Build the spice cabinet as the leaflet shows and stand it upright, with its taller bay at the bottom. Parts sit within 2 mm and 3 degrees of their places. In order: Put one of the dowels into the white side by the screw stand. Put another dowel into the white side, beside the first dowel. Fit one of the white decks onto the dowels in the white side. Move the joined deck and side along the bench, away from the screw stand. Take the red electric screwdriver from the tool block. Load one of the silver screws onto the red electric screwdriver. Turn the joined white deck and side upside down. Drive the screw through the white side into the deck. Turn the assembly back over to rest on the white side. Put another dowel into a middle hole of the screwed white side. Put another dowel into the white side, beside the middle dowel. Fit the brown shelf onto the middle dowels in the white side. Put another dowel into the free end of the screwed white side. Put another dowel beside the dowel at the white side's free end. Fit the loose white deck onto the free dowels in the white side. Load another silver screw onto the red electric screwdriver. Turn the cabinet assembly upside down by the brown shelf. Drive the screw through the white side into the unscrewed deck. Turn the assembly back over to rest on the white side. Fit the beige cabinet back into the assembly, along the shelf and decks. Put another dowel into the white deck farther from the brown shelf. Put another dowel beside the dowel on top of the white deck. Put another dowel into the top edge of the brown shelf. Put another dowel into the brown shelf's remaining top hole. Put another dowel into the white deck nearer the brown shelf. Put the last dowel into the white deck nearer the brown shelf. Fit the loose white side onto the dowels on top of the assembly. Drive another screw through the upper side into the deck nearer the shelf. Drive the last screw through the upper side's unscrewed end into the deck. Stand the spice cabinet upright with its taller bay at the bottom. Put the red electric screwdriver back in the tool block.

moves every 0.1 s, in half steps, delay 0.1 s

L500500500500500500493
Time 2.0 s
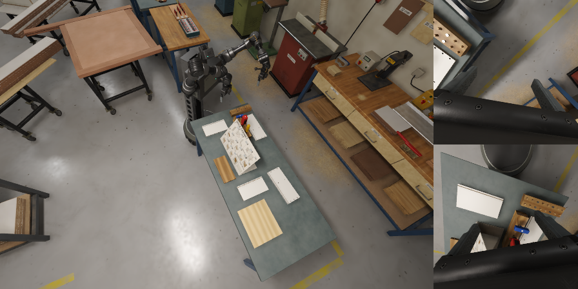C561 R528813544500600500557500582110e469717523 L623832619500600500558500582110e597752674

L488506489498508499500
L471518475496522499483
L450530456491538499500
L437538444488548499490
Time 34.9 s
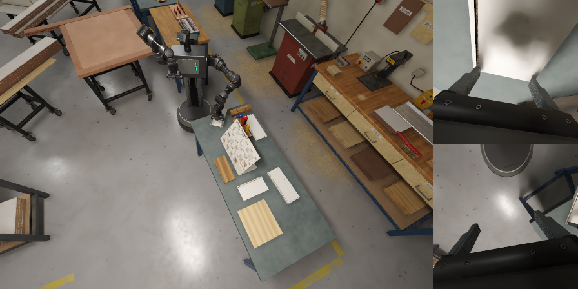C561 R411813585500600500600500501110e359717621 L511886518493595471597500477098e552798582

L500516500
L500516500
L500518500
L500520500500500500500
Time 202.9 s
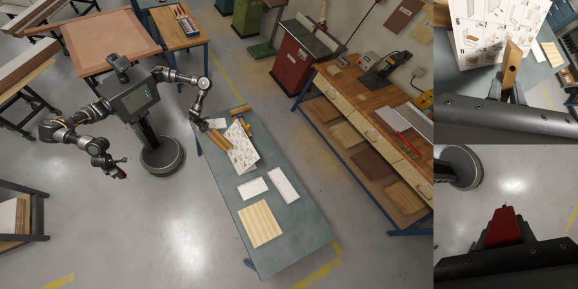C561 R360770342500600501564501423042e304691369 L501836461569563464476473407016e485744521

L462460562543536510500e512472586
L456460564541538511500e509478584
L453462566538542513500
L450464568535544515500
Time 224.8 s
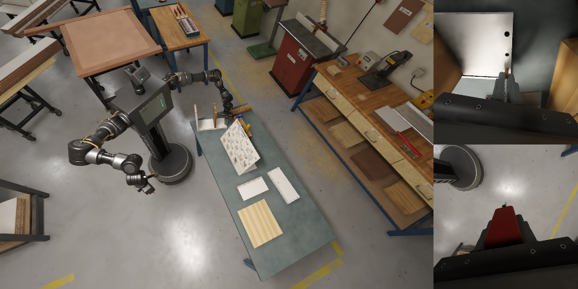C561 R409770320500600501572500430042e350691341 L535883519497594466600500492006e502769565

hold
L500500500 B500500500
hold
hold
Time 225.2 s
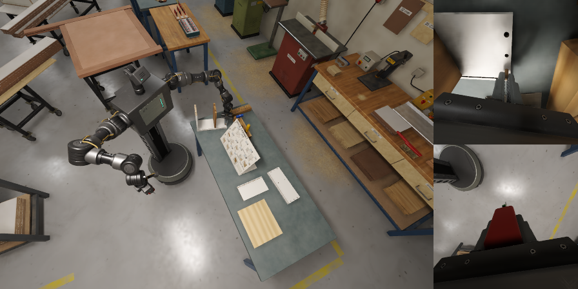C561 R409770320500600501572500430042e350691341 L535883519497594466600500492006e502769565

hold
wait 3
L500504500
L500508500
L500512500
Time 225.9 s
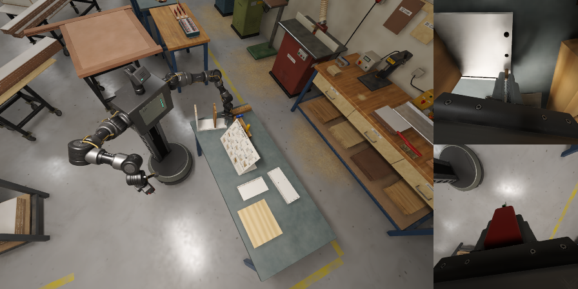C561 R408770320500600501572500430042e350691341 L535883519497594466600500492006e502769565

L500518500
L500520500
L500522500
L500524500
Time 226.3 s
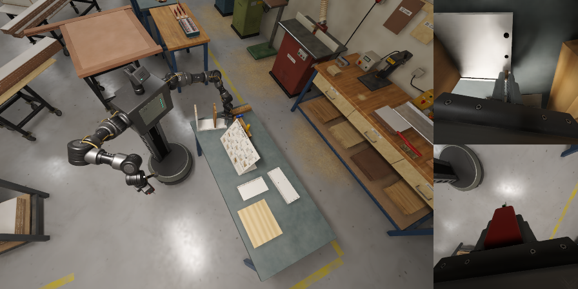C561 R408770319500600501572500430042e350691341 L535884519497594466600500492006e502770564

L500526500
L500528500
L503504501
hold
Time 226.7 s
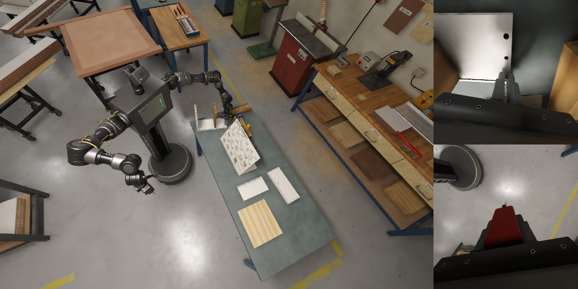C561 R407770319500600501572500430042e350691341 L535885519498594466600500492006e502771563

L503502501
hold
hold
hold
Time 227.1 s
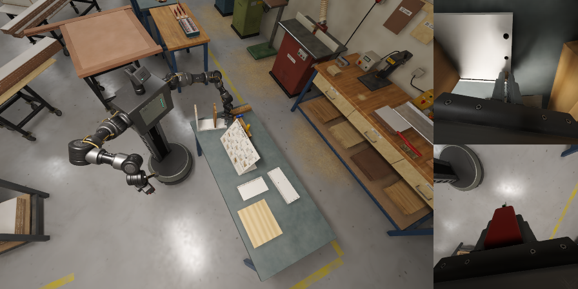C561 R408770320500600501572500430042e350691341 L535885519497594466600500492006e502771564

L500502500500500500510
hold
L498502501
hold
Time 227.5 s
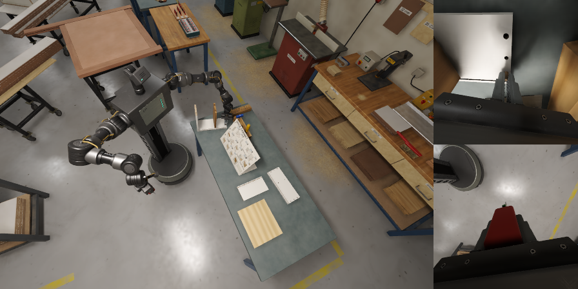C561 R409770320500600501572500430042e350691341 L535886519497594466600500492016e502771564

L498494501
L500472500
L500446500
L498424496504504498500
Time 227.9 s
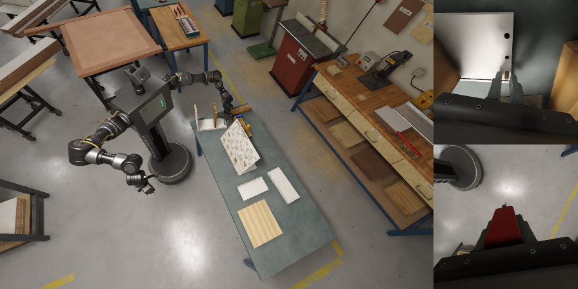C561 R409770319500600501572501430042e350691341 L535882519497594466600500492016e501768566

L494410494505506497503
L494392489510508497500
L492382489510508497500
L493376488512510496500e493444522
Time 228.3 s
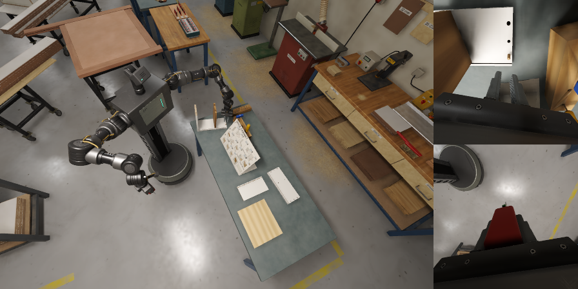C561 R409770320500600501572500430042e350691341 L534860517498596471599498488019e499757573

L493376490512510496500e495446516
L498374501513506495500e494450514
L505382518515500494500
L522416554517486489500
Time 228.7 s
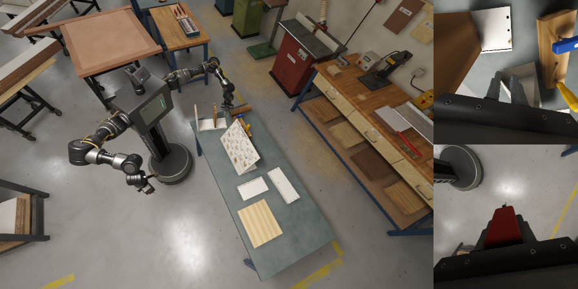C561 R409770319500600501572501430042e350691340 L533839517500598478598496483019e497747577

L538458588518472483500
L549502612516462483500
L553532615509460484500
L558554607504458486500
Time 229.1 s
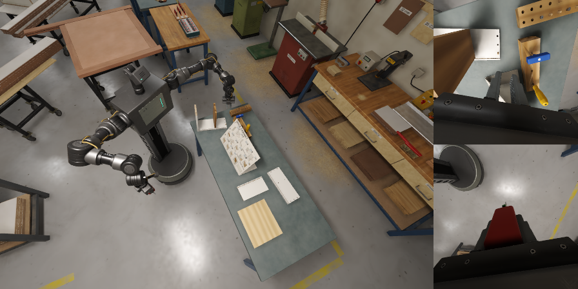C561 R408770319500600501572500430042e350691340 L541832533514599490599486501019e491748584

L561562597499456489500
L569572581492454493500
L572580566485452497500
L577588550476452502500
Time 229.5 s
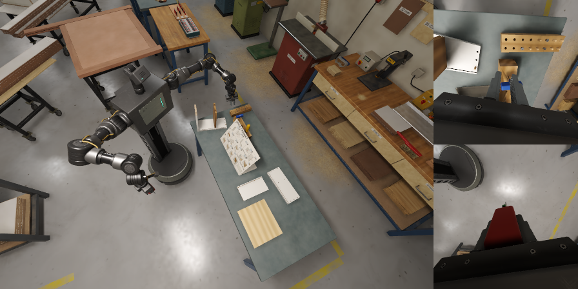C561 R408770320500600501572500430042e350691340 L553845552522597493593482531019e491751584

L580590539471452502500e544540442
L578588531470456503500
L573578526471458502500
L556564520477466503500
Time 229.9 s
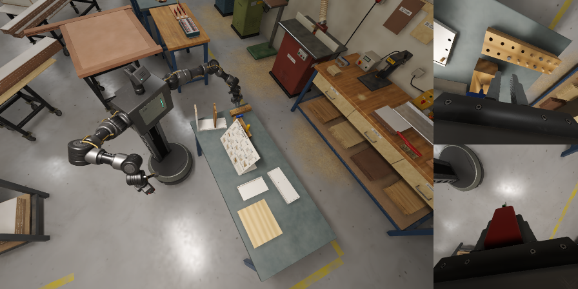C561 R409770320500600501572500430042e350691341 L568862559523596482579493561019e500762571

L539546513485476501500
L521524505491488500500
hold
L500500500
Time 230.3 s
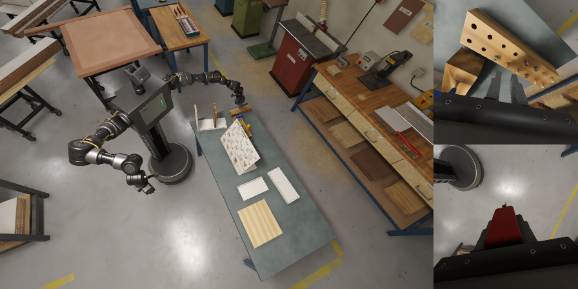C561 R409770319500600501572500430042e350691341 L575870562524594476569500572019e502772563

hold
hold
hold
L502514499
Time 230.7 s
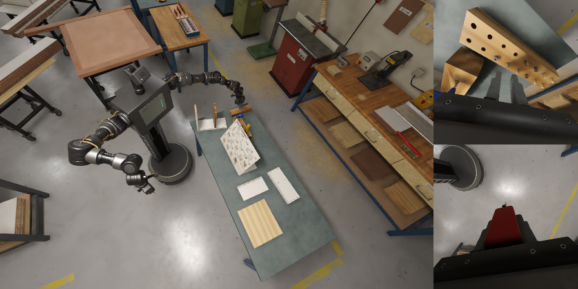C561 R409770320500600501572500430042e350691341 L575870562525594476569500572019e502772563

L502528499
L502534499
L503530501
L500526500
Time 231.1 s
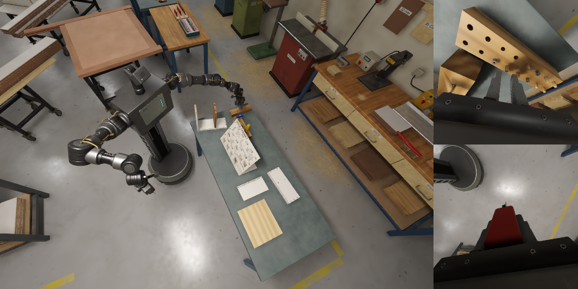C561 R409770320500600501572500430042e350691341 L576875562524594476569500572019e502779558

L500524500
L498514501
L500506500
hold
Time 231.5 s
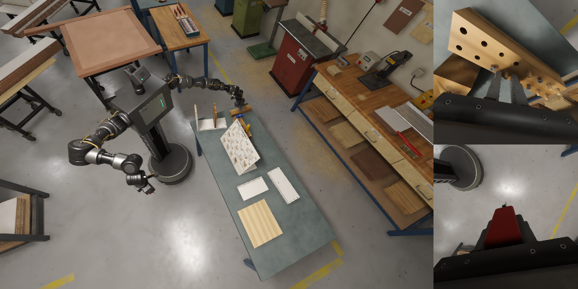C561 R409770319500600501572500430042e350691341 L575879561525594476569500572019e501784555

L500500500500500500481
hold
hold
hold
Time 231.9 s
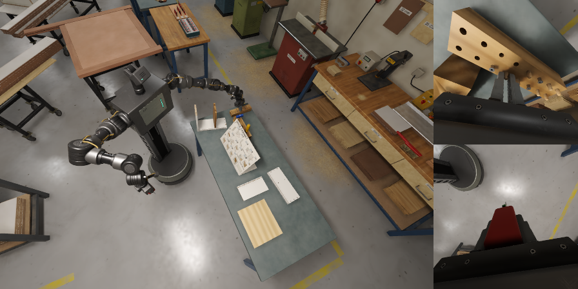C561 R409770320500600501572500430042e350691341 L576879561525594476569500572006e501784554

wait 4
L498500501
hold
hold
hold
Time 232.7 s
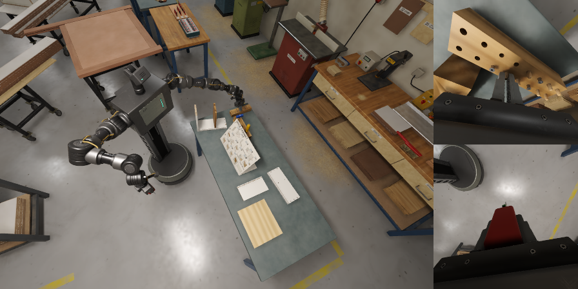C561 R409770320500600501572500430042e350691341 L575879561525594476569500572006e501784555

L499474503
L495454503497498499500
L472460506488494502500
L442488502478492505500
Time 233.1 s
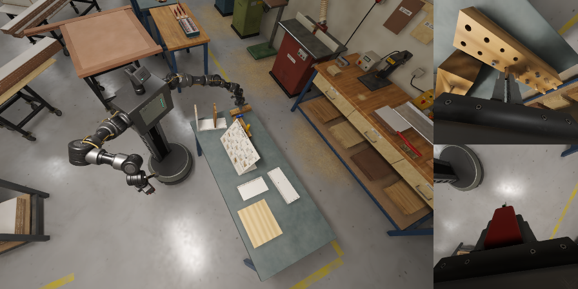C561 R409770319500600501572501430042e350691341 L574873562525593474568502573006e501775564

L409490487476502515500
L387476468482520526500
L379454452487538534500
L383444447491546534500e501444515
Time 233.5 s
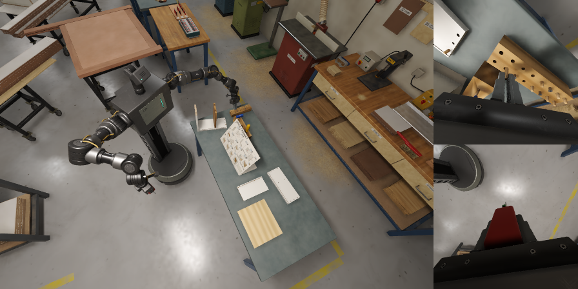C561 R409770320500600501572500430042e350691341 L554869557509592461573521565006e495766577

L391452441496550522500e498450517
L402476432501546506500e486464525
L428516430507532480500e472484538
L459546436513512461500e472498533
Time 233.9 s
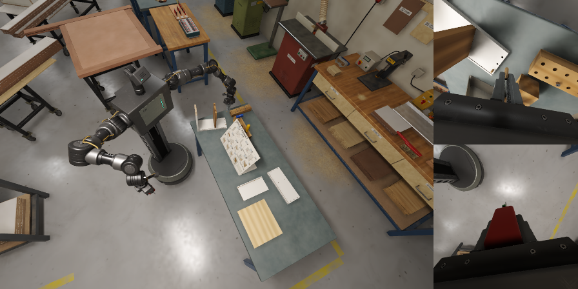C561 R409770319500600501572501430042e350691341 L536864544493593463588523542006e492758582

L478558451511500458500e484512517
L487558464507498467500e499518498
L496554480504498482500
L501548493
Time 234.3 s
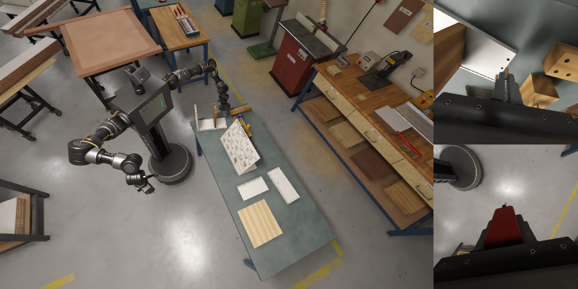C561 R408770320500600501572500430042e350691341 L532875536514594469590501543006e491761583

L502530499501500497500
L499512503
hold
hold
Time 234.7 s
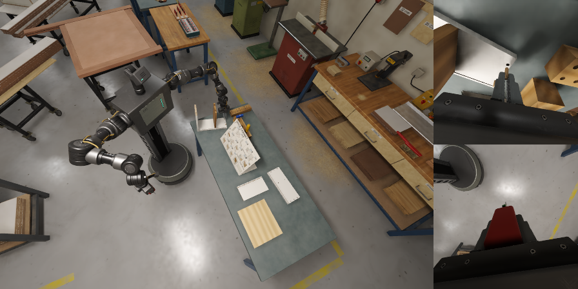C561 R409770320500600501572500430042e350691341 L532879536515594469590499543006e492763582

L500500500
L502502499
L504506498
L503510501
